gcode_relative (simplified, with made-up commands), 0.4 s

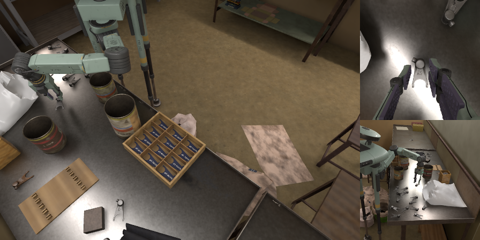R 532 -247 54, -20 -5 -98, -24 97 0, 33. Base. Camera 1240 362 840, -57 1 -82, 3 100 -1

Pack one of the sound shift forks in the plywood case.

G91 G1 X-0.4 Y0.0 Z-17.3
